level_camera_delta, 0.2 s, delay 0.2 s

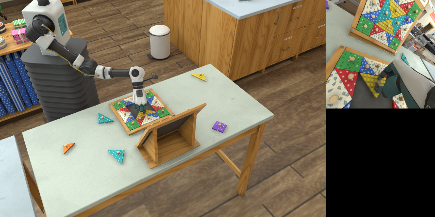R -139 1147 1230, 0 100 0, 14 0 -99, 6, tips 15 29 125, 16 57 126, 7 44 67, -10 41 60, -22 40 54. Base. Camera 1182, -2 68 74, 100 2 0

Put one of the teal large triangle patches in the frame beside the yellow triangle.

R498475494500499500516t500491500i499515500m500499506r500499504l501499505 B500500500
